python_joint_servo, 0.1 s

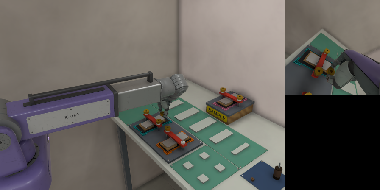R joints -8 85 157 38 -83 -91, 656 203 91, 1 1 -100, -8 100 1, 4, tips 15 29 122, 15 64 122, 7 33 70, -8 29 64, -17 31 57. Torso joints 703. Base. Camera 274 -715 766, 26 83 -50, 94 -34 -7
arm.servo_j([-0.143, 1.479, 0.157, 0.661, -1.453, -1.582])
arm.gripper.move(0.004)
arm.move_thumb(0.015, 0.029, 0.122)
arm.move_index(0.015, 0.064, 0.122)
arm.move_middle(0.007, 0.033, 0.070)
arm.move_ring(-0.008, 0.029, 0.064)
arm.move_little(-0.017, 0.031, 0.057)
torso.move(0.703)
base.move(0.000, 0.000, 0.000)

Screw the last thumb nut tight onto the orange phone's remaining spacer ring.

arm.servo_j([-0.055, 1.491, 0.184, 0.616, -1.674, -1.840])
arm.gripper.move(0.000)
arm.move_thumb(0.016, 0.042, 0.119)
arm.move_index(0.016, 0.054, 0.121)
arm.move_ring(-0.009, 0.029, 0.063)
arm.move_little(-0.016, 0.030, 0.058)
